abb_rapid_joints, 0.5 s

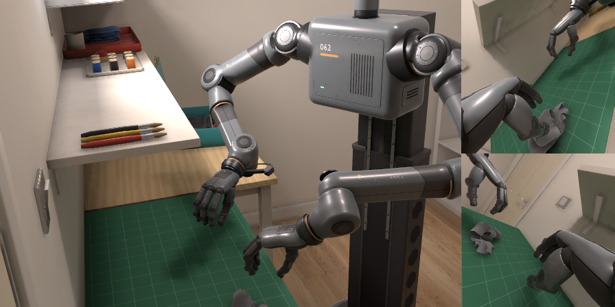R joints 25 62 -74 115 -35 -46 102, 515 -115 925, 45 11 -89, 86 23 46, 39, tips 17 19 123, 26 74 125, 6 74 124, -15 74 121. L joints 22 49 -38 103 77 -41 -30, 566 121 919, 12 -23 -97, -48 84 -26, 40, tips 17 -18 123, 26 -75 125, 6 -75 125, -15 -76 121. Torso joints 757. Base. Camera 1245 793 1581, -61 -70 -38, -74 68 -6
T_ROB_R: MoveAbsJ [25.3,62.1,-73.8,114.8,-34.9,-46.2,101.8], vmax, fine, tool0;
T_ROB_R: g_MoveTo 38.5;
T_ROB_R: Set_thumb [17.2,19.0,123.3];
T_ROB_R: Set_index [26.0,73.9,124.7];
T_ROB_R: Set_middle [5.6,74.2,124.5];
T_ROB_R: Set_ring [-15.0,74.4,121.3];
T_ROB_L: MoveAbsJ [22.5,49.5,-37.8,103.3,76.5,-41.3,-30.4], vmax, fine, tool0;
T_ROB_L: g_MoveTo 40.4;
T_ROB_L: Set_thumb [17.0,-18.2,123.3];
T_ROB_L: Set_index [26.1,-75.3,124.7];
T_ROB_L: Set_middle [5.6,-75.1,124.8];
T_ROB_L: Set_ring [-15.1,-75.6,121.3];
Set_torso [757.1];
Set_base [0.0,0.0,0.0];

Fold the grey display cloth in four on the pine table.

T_ROB_R: MoveAbsJ [24.6,44.6,-76.2,101.2,-47.9,-55.4,107.2], vmax, fine, tool0;
T_ROB_R: g_MoveTo 36.0;
T_ROB_R: Set_thumb [17.1,20.4,123.3];
T_ROB_R: Set_index [25.9,73.6,124.7];
T_ROB_R: Set_middle [5.6,72.9,124.5];
T_ROB_R: Set_ring [-15.1,74.2,121.3];
T_ROB_L: Set_thumb [17.1,-18.2,123.3];
T_ROB_L: Set_index [26.0,-75.4,124.7];
T_ROB_L: Set_middle [5.6,-75.4,124.8];
T_ROB_L: Set_ring [-15.2,-75.4,121.3];
Set_base [0.1,0.0,0.0];
